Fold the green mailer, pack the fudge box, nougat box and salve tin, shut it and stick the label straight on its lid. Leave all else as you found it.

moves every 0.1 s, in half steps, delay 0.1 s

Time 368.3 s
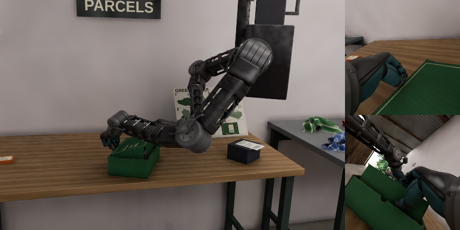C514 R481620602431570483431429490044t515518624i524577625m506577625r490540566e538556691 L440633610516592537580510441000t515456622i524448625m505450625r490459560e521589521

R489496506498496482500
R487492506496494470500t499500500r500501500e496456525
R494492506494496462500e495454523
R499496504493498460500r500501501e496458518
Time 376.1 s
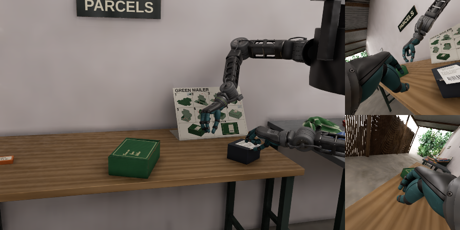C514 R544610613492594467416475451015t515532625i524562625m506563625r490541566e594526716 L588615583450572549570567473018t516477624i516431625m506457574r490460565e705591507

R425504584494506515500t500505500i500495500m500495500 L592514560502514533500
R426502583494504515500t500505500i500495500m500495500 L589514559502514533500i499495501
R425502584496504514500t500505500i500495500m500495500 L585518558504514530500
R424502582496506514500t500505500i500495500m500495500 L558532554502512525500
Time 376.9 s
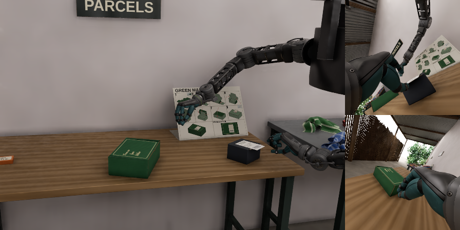C514 R514611644472588462420457459000t515541625i524552626m506553625r490541566e606539729 L614625606435548559535588468020t515477624i515429625m506456574r490460566e706590506

R501500496t503528486i496486493m499488493
Rt502517493i497490496m499493497r500500497
Rt501507497i499495498m500498499r500500497
Rt500501499i502498499m499501500 L498500501t500496500i500504500
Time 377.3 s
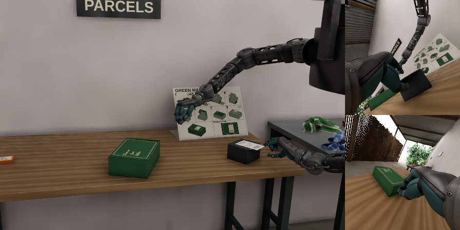C514 R514611644472588462420456459000t515546623i522552626m507551624r490541563e606540729 L612630608435548559535588468020t515477624i515429625m506456574r490460566e704592508

Rt500501499i501498499m499501500r500500497 L486498509t501493499i501506499r500500499
Rr500501498 L476496516t500496500i500504500r500500499
Rt500502499 L470496523500498500500t500497500i499504500r501500500
L472498522t500498501r500500501
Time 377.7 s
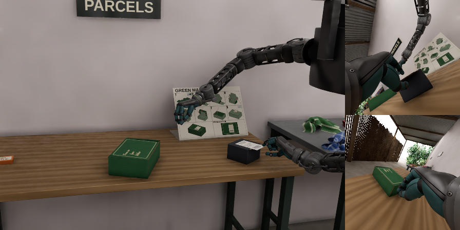C514 R514611644472588462420456459000t515544623i525551625m505553624r490541560e606540729 L609629610435548559535588468013t515472624i516433625m506456574r490460566e702594510

Rr500500501 L478498518t500497500i500504500
Rm501500500 L485498511t500501500i500501500
L492500507t501491498i502510498m500500499r500500498
Lt500498500i500502500m500500501r500500499
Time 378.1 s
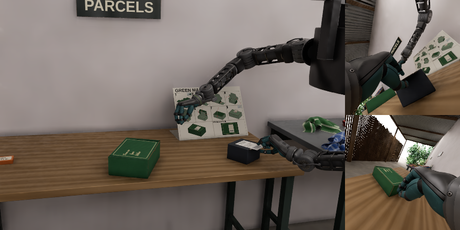C514 R514611644472588462420456459000t515544623i525551625m505553624r490542560e606540729 L604629613435548559536588468009t515470624i515436625m506456574r490460567e699596514

Rm500499500 Lt500492498i501508498m500500499r500500499
Ri499498500 Lt499500501i499501501m500500501r500500501
Lt500499501i500502501
Lt500500501i500501501
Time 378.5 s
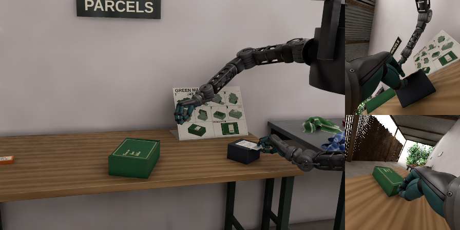C514 R514611644472588462420456459000t515544623i525551626m506553625r490541560e606540729 L604629614435548558536588468000t515465623i516443624m506456573r490460565e699596514

Lt500497500i501504500
Ri499498499 Lt500495500i501505500
Li500504500
Rt501503500i499497499 Lt500496500i500504500
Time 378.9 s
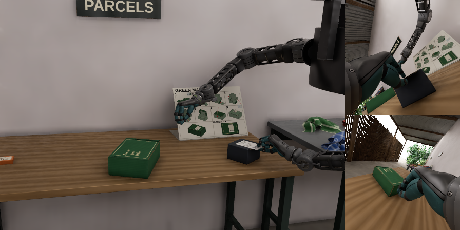C514 R514611644472588462420456459000t515544623i524551626m506552625r490541560e606540729 L604629614435548558536588468000t515463624i517445626m506456574r490460566e699596514

Lt500495500i500500499
Lt500496499i501503499
Lt501488496i502514495m500500498r500500498
Rt500503499i499498499 Lt502478490i504523489m500500497r500500497
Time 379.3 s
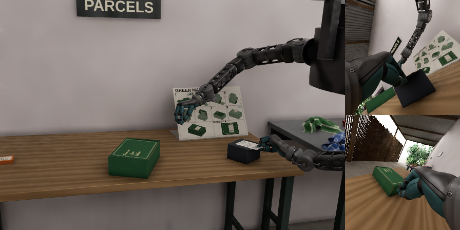C514 R514611644472588462420456459000t515544624i524551626m506553625r490541560e606540729 L604629614435548559536588468000t515462625i516446626m506456574r490460566e699596514

Lt504471485i506527485m500500497
Lt503472486m500500497r500500497
Lt503475488i506527485m500500497r500500497
Lm500500497
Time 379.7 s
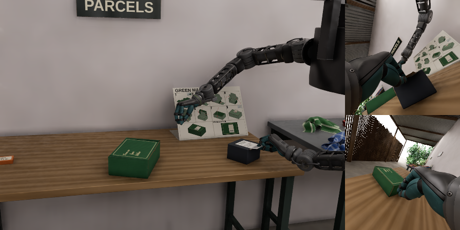C514 R514611644472588462420456459000t515544624i524552626m506553625r490541560e606540729 L604628614434547559535588468000t515458623i516448625m506456571r490460563e699596514

Lm500500497r500500497
Lm500500497
Lm500500497r500499497
hold
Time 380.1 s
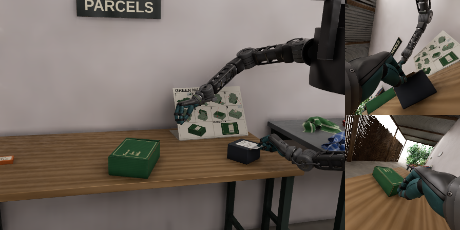C514 R514611644472588462420456459000t515544624i524552626m506553625r490541560e606540729 L604628614434547559535588468000t515458623i517448625m506456567r490460559e699596514

Lm500500497r500499498
L501506497
L506504494
L513504489t503476489m500499499r500499499
L518502484e507488483
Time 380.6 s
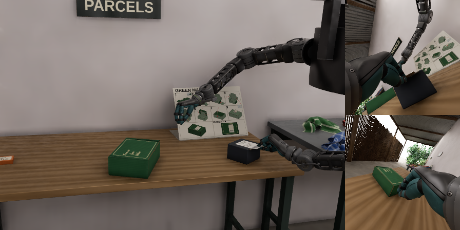C514 R514611644472588462420456459000t515544624i524552626m506553625r490541560e606540729 L604628614434547559535588468000t515458623i517448625m506456563r490459557e699596514

L525500479
L526492477
L521484480
L518466484
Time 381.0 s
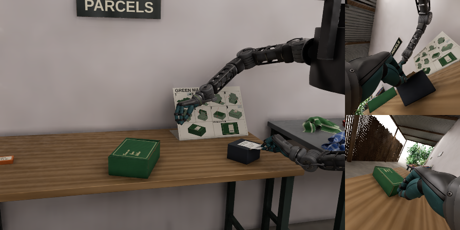C514 R514611644472588462420456459000t515544624i524552626m506553625r490541560e606540729 L608628611435548559536588468000t516458623i517448625m506455563r490458556e701594511

Rt500502499 L516452486
L513436489
L508424493
L503416497
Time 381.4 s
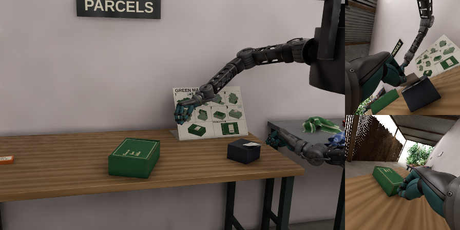C514 R514611644472588462420456459000t515544624i524552626m506553625r490541560e606540729 L611618608435548558536588468000t515458623i517449625m506455563r490458556e707590506

L502418499
L501446502
hold
hold
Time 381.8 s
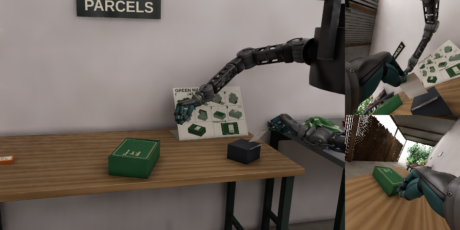C514 R514611644472588462420456459000t515544624i524551626m506553625r490541560e606540729 L612603607435548558536587467000t515458623i517449625m506455563r490458556e712588505

hold
B501500500
B508500500
B521500500
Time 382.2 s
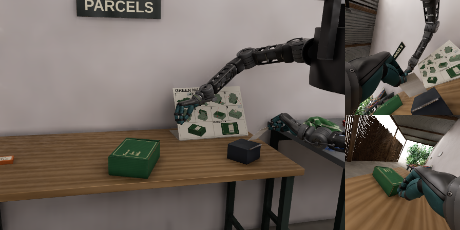C514 R514611644472588462420456459000t515544624i524551626m506553625r490541560e606540729 L611603607435548558536588468000t515458623i517449625m506455563r490458556e712589506

B537500500
L491498497 B550500500
B558500500
B561500500
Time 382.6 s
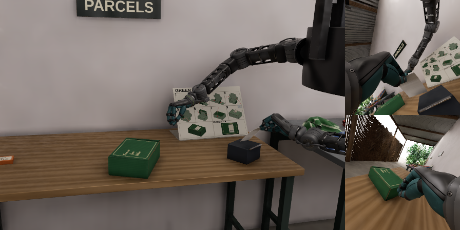C514 R501611641472588462420456459000t515544624i524551626m506553625r490541560e593540725 L599603604435548558536588468000t515458623i517449625m506455563r490458556e699589502

B560500500
B554500499
B544500499
B531500500
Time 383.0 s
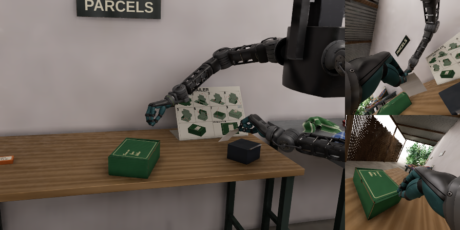C514 R477611635471588462420456459000t515544624i524551626m506553625r490541560e569540719 L574603598435548558535588468000t515458623i517449625m506455563r490458556e675588496

B515500500
hold
hold
hold
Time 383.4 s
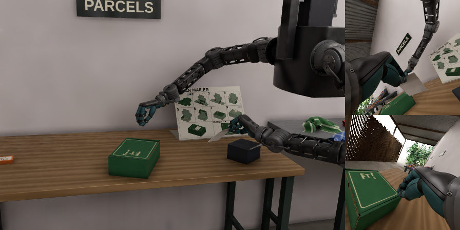C514 R468611633471588462420456460000t515544624i524551626m506553625r490541560e561540717 L566603596435548559535588468000t515458623i517449625m506455563r490458556e666588494

hold
hold
hold
hold
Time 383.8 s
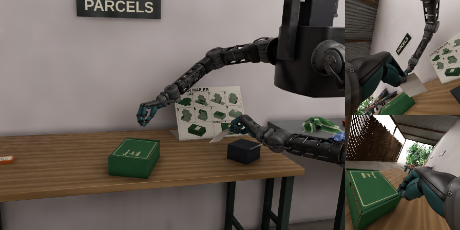C514 R469611633471588462420456460000t515544624i524551626m506553625r490541560e562540718 L567603596435548559536588468000t515458623i517449625m506455563r490458556e667588494

Le494498494
Le482494485
Le474490479
Le471488476
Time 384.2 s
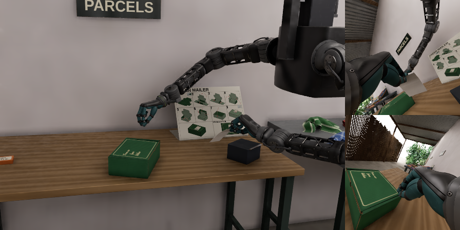C514 R469611633471588462420456460000t515544624i524551626m506553625r490541560e562540718 L567603596435548559536588468000t515458623i517449625m506455563r490458556e665588493

Lt505477489r500499500e467488475
L499500498e461486473
Le459484471
Le453482473
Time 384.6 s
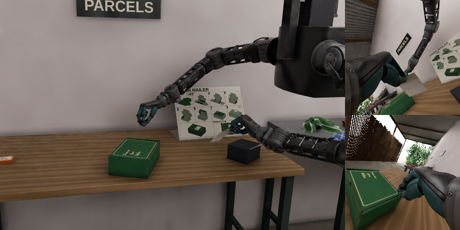C514 R469611633471588462420456460000t515544624i524551626m506553625r490541560e562540718 L567603596435548559536588468000t515458623i517449625m506455563r490457556e659585488

L498500501e449480473
Le447478473
Le446476476
L499500498e444474478
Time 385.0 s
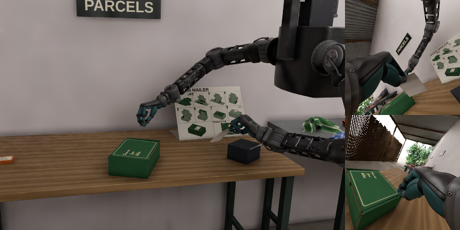C514 R469611633471588462420456460000t515544624i524551626m506553625r490541560e562540718 L567603596435548559535588468000t515458623i517449625m506455563r490457556e649581482

Rt500503499 Le443472481
Le442472483
Le456480489
hold
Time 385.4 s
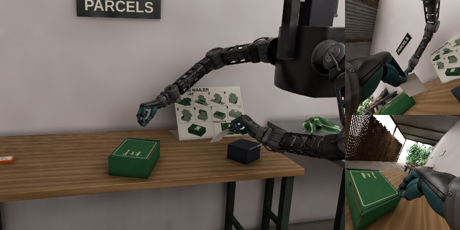C514 R469611633471588462420456460000t515544624i524551626m506553625r490541560e562540718 L567603596435548559535588468000t515458623i517449625m506455563r490457556e637576478

hold
hold
hold
R499500498506488498500 L453498505500490500500
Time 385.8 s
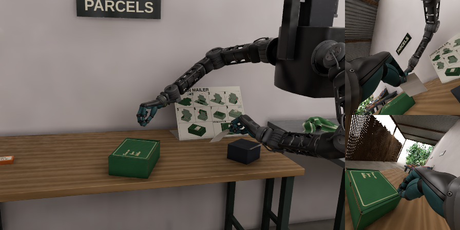C514 R469611633472588462420456460000t515544624i524551626m506553625r490541560e562540718 L567603596435548559536588468000t515458623i517449625m506455563r490457556e634575477

R499498498513476496500 L408496509500482500500t504481491i504522489e463526533
R494494500516472497500 L382492512500480500500t504484493i504519491
R494494500516472497500 L381492510498480501500t503486495i503516493
R501502497517470494500 L389494507500478500500t503488496i503515494
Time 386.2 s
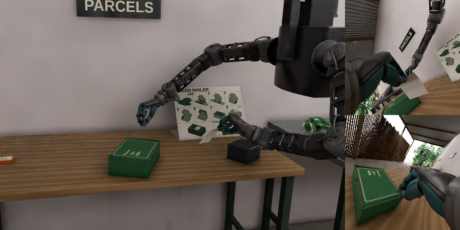C514 R469611633478591465425461446000t515544624i524551626m506553625r490541560e558534715 L552602598430548553538588471000t516458623i517449625m506455563r490457556e628579483

R501498497517470494500 L389494509500478500500t503489496i503513495e446524554
R497496499518472496500 L386494511500478500500t502490496i500513494e442518555
R497496497518472496500 L384494511500478500500i496512494
R499500496517472494500 L387496510500478500500t505491497i498512495
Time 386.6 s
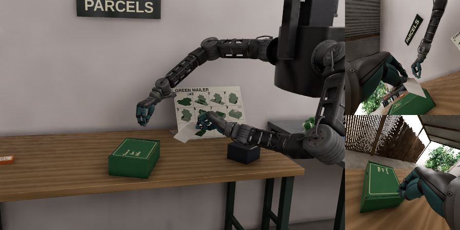C514 R470611633487595473437471428000t515544624i524551626m506553625r490541560e552526709 L528601599423548542542588477000t515458623i521450625m506455563r490457556e617584494

R499500498515472495500 L387494510500480500500i500510496
R500498500509482497500 L387494510500480500500t506491497
L387494510498478501500t507490497e440496573
L388494512498478501500e437488578
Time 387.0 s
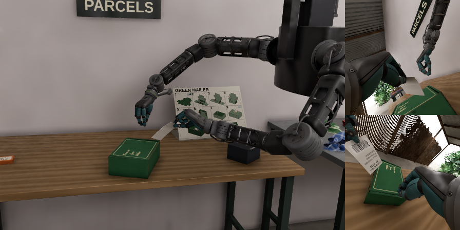C514 R470611633494598481451480415000t515544624i524551626m506553625r490541560e548522704 L504600601418548530545588484000t513459624i517450625m506455563r490457556e606586508

Rt501503499i499497499 L386494511500478500500t508490497i501509497e439484583
L386494511500480500500e442478591
L394494510500480500500e445470590
Rt500503499 L435496507
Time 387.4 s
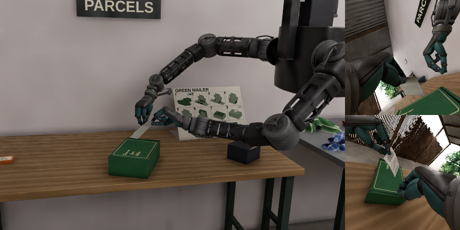C514 R470611633494598481451481415000t515544624i524551626m506553625r490541560e548522704 L480599603414548518547588490000t514459624i517449625m506455563r490457556e593583525

L475500502500494500500
hold
hold
R498500501
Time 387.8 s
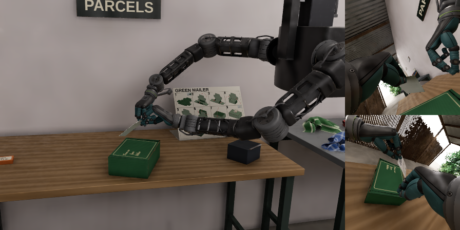C514 R470611633494598481451481415000t515544624i524551626m506553625r490541560e548522704 L471598603413548513547588493000t514459624i517449625m506455563r490457556e589580533

hold
Ri499498499 L500504500506498498500
L500512500516496497500
L499518503524494496500
